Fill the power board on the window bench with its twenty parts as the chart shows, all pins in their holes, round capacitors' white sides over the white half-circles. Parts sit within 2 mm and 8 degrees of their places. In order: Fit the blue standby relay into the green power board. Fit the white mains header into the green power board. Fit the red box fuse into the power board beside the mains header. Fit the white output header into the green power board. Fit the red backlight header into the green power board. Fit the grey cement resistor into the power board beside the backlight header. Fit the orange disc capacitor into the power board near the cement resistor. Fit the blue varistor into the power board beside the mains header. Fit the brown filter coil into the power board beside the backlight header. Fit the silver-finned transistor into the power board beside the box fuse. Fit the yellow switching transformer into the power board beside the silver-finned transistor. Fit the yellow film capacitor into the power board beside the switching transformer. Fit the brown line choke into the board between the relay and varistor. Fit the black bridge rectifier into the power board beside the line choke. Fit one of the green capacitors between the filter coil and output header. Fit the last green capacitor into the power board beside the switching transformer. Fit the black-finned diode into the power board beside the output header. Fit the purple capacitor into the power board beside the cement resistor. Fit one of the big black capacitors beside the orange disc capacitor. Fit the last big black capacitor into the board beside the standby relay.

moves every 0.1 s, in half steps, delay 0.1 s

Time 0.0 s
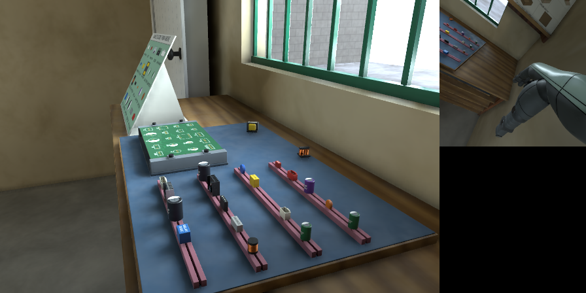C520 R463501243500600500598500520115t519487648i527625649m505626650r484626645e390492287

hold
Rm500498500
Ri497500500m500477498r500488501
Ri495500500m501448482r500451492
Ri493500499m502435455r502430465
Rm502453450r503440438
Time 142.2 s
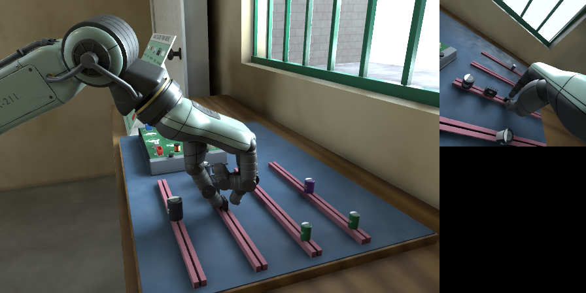C520 R500561359509600503598491515001t520542649i521571650m507552590r487549580e384531354

Rt500505500i501495500
Rt500505500i501494500
Rt500505500i501495500
Rt500501499i500498499
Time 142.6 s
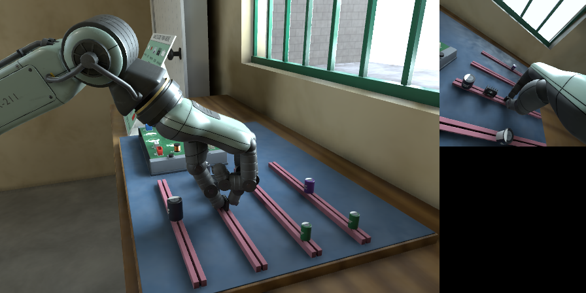C520 R500561359509600503598491515000t520545649i522568651m508552590r487549580e384531354

Rt500505498i500495498m500500498r500500498
Rt501507497i501494497m500499496r500500496
Ri501494498
Rm500500496r500500496
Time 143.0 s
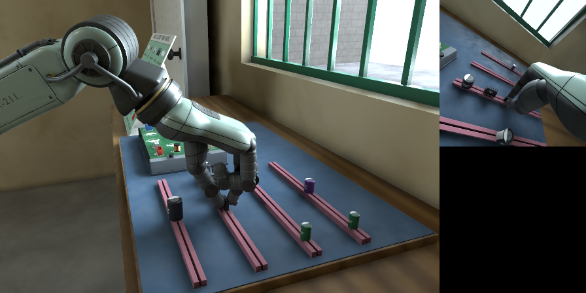C520 R500561359509600503598491515000t520546648i522567650m508552587r487549577e384531354

Rm500500496r500500497
Rm500500496r500500497
Rm500500496r500500497
hold
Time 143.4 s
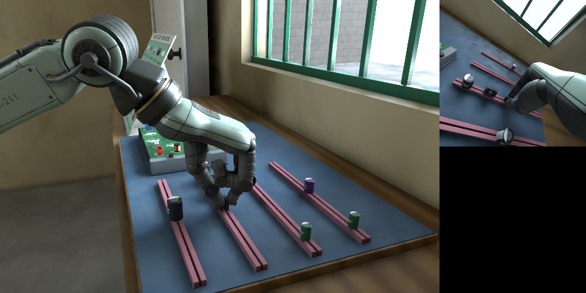C520 R500561359509600503598491515000t520546648i522567650m508552583r487549573e384531354

Rm500500497r500501497
hold
R500488502m500501498r500501498
R497468504
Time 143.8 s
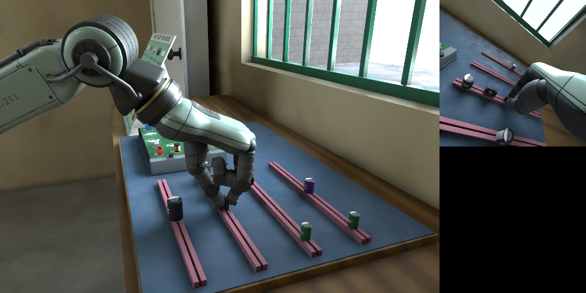C520 R500561359509600503598491515000t520546648i522567650m508552579r487550570e384531354

R491450519
R480442544
R470452568502498498500
R462472585
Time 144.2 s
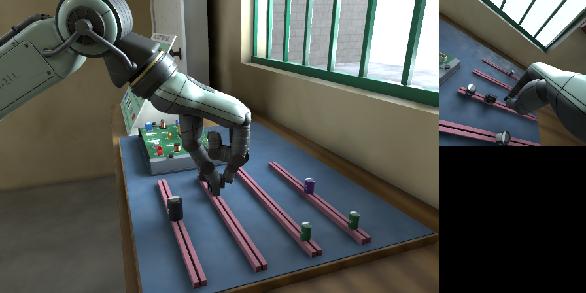C520 R497550366510599503598490515000t520546648i522567650m508553578r487550569e383531356

R456490595500498498500
R458498597501496496500
R458500597
R456500597504498499500
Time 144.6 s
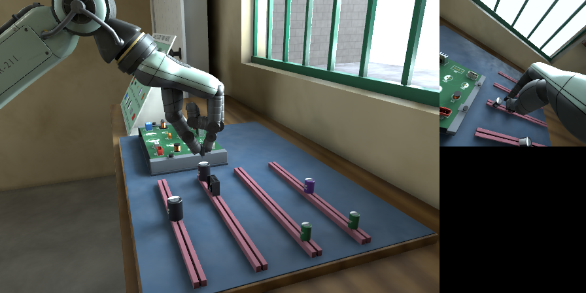C520 R488547386512599503598487517000t520546648i522567650m508553578r487550569e376533360

R456500597504498499500
R456500597502496498500
R456500597502496498500
R456502597502496498500
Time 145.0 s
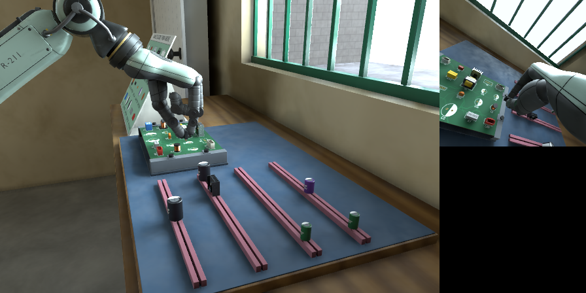C520 R478547408514599505597486519000t520546648i522567650m508553578r487550569e372533363

R458502595503498496500
R458502595503498496500
R461508587
R468516572502496500500
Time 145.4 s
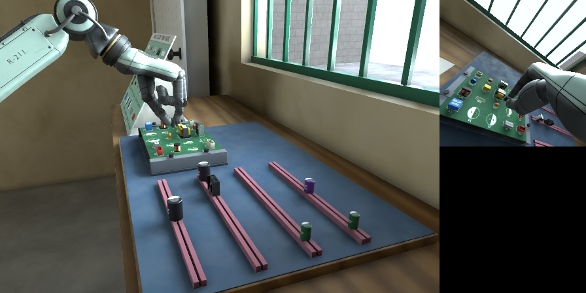C520 R469548429516598506596483520000t520546648i522567650m508553578r487550569e371533367

R477524549
R488528525
R497524508502500498500
hold
